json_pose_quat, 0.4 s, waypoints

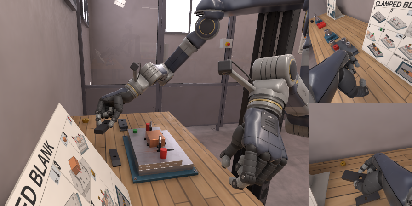R 596 -195 966, 51 40 -76, 63 -78 0, 12, tips 15 28 124, 16 64 125, 7 45 63, -10 43 56, -22 41 51. L 561 222 987, 30 -30 -91, -70 -71 0, 22, tips 17 -21 106, 17 -72 108, 6 -44 74, -10 -41 66, -21 -39 59. Base. Camera 871 383 1212, -62 -74 -27, -77 63 3
{"right": {"position": [0.596, -0.195, 0.966], "rotation": [0.113, -0.886, -0.312, -0.325], "gripper": 0.012, "thumb": [0.015, 0.028, 0.124], "index": [0.016, 0.064, 0.125], "middle": [0.007, 0.045, 0.063], "ring": [-0.010, 0.043, 0.056], "little": [-0.022, 0.041, 0.051]}, "left": {"position": [0.561, 0.222, 0.987], "rotation": [0.084, 0.903, -0.371, 0.201], "gripper": 0.022, "thumb": [0.017, -0.021, 0.106], "index": [0.017, -0.072, 0.108], "middle": [0.006, -0.044, 0.074], "ring": [-0.010, -0.041, 0.066], "little": [-0.021, -0.039, 0.059]}, "base": [0.000, 0.000, 0.000]}

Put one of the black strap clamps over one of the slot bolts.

{"right": {"position": [0.475, -0.096, 0.973], "rotation": [0.171, -0.812, -0.470, -0.300], "gripper": 0.000, "thumb": [0.020, 0.060, 0.110], "index": [0.021, 0.032, 0.109], "little": [-0.021, 0.041, 0.051]}, "left": {"position": [0.560, 0.223, 0.986], "index": [0.016, -0.072, 0.108], "little": [-0.021, -0.040, 0.059]}}
